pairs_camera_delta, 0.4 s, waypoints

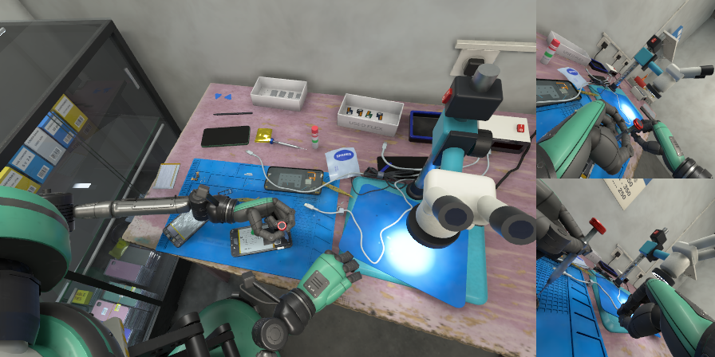R 158 182 625, 61 6 79, 46 -84 -29, 0, tips 13 40 123, 21 48 125, 4 50 125, -12 51 122, -28 53 109. L 44 125 627, 65 67 -37, -76 60 -24, 0, tips 18 -38 106, 19 -54 107, 7 -45 63, -10 -43 56, -22 -41 51. Camera 694, -15 -52 -84

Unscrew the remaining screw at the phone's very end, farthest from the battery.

R: position x=+0 y=+0 z=+0 grip=+1 thumb thumb_x=+2 thumb_y=+3 thumb_z=+0 index index_x=+0 index_y=+2 index_z=+0 middle middle_x=+0 middle_y=+0 middle_z=+0 ring ring_x=+0 ring_y=+0 ring_z=+0 little little_x=+0 little_y=+1 little_z=+0 | L: position x=-3 y=+2 z=+0 rotation rx=+2.9 ry=+8.6 rz=+14.6 thumb thumb_x=+2 thumb_y=-15 thumb_z=-8 index index_x=+3 index_y=+15 index_z=-11 middle middle_x=+0 middle_y=+0 middle_z=+0 ring ring_x=+0 ring_y=+0 ring_z=+0 little little_x=+1 little_y=+0 little_z=+1
